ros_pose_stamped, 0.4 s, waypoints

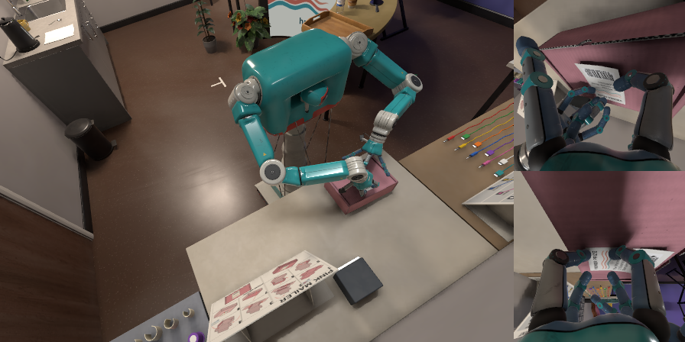R 488 17 100, 7 47 -88, -62 71 32, 38, tips 0 -25 122, 26 0 123, 0 27 123, -26 0 123. L 426 59 120, 25 -52 -82, -35 73 -58, 44, tips 0 33 110, 93 0 112, 0 -24 111, -96 0 108. Base. Camera 765 -564 1035, -53 21 -82, 51 85 -11
right_pose: {position: {x: 0.4879, y: 0.0170, z: 0.0995}, orientation: {x: -0.313, y: 0.918, z: 0.215, w: 0.113}}
right_gripper: {position: 0.0382}
right_thumb: {thumb_x: 0.0000, thumb_y: -0.0249, thumb_z: 0.1224}
right_index: {index_x: 0.0265, index_y: 0.0000, index_z: 0.1229}
right_middle: {middle_x: 0.0000, middle_y: 0.0267, middle_z: 0.1233}
right_ring: {ring_x: -0.0264, ring_y: 0.0000, ring_z: 0.1231}
left_pose: {position: {x: 0.4260, y: 0.0590, z: 0.1198}, orientation: {x: -0.213, y: 0.929, z: -0.296, w: 0.069}}
left_gripper: {position: 0.0440}
left_thumb: {thumb_x: 0.0000, thumb_y: 0.0331, thumb_z: 0.1100}
left_index: {index_x: 0.0929, index_y: 0.0000, index_z: 0.1115}
left_middle: {middle_x: 0.0000, middle_y: -0.0243, middle_z: 0.1114}
left_ring: {ring_x: -0.0964, ring_y: 0.0000, ring_z: 0.1085}
base: {forward: 0.0000, left: 0.0000, turn_left: 0.000}

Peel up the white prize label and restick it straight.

right_pose: {position: {x: 0.4879, y: 0.0157, z: 0.0912}, orientation: {x: -0.312, y: 0.919, z: 0.216, w: 0.108}}
right_gripper: {position: 0.0522}
right_thumb: {thumb_x: 0.0000, thumb_y: -0.0389, thumb_z: 0.1264}
right_index: {index_x: 0.0323, index_y: 0.0000, index_z: 0.1239}
right_middle: {middle_x: 0.0000, middle_y: 0.0268, middle_z: 0.1232}
right_ring: {ring_x: -0.0265, ring_y: 0.0000, ring_z: 0.1231}
left_pose: {position: {x: 0.4253, y: 0.0606, z: 0.1150}, orientation: {x: -0.213, y: 0.929, z: -0.295, w: 0.068}}
left_gripper: {position: 0.0362}
left_thumb: {thumb_x: 0.0000, thumb_y: 0.0251, thumb_z: 0.1111}
left_index: {index_x: 0.0944, index_y: 0.0000, index_z: 0.1099}
left_middle: {middle_x: 0.0000, middle_y: -0.0245, middle_z: 0.1113}
left_ring: {ring_x: -0.0963, ring_y: 0.0000, ring_z: 0.1086}
base: {forward: -0.0001, left: 0.0000, turn_left: 0.000}
